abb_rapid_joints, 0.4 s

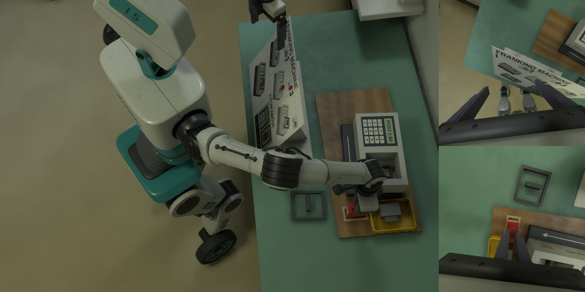R joints -19 127 -25 91 -44 51 13, 355 -578 889, 1 0 -100, 52 86 1, 13. L joints 121 7 -94 75 -61 98 -111, 441 -9 1110, 0 0 -100, 0 -100 0, 128. Torso joints 336. Base. Camera -160 -862 2385, 17 43 -89, 82 -56 -11
T_ROB_R: MoveAbsJ [-19.2,127.4,-25.0,91.5,-43.7,50.6,13.1], vmax, fine, tool0;
T_ROB_R: g_MoveTo 13.0;
T_ROB_L: MoveAbsJ [120.5,7.2,-93.6,74.9,-60.7,98.1,-111.1], vmax, fine, tool0;
T_ROB_L: g_MoveTo 128.0;
Set_torso [335.6];
Set_base [0.0,0.0,0.0];

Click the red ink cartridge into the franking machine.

T_ROB_R: MoveAbsJ [-16.1,133.8,-21.6,87.4,-37.9,60.9,12.6], vmax, fine, tool0;
T_ROB_R: g_MoveTo 0.0;
T_ROB_L: MoveAbsJ [120.5,7.2,-93.6,74.8,-60.7,98.1,-111.1], vmax, fine, tool0;
Set_base [-0.1,0.0,0.0];
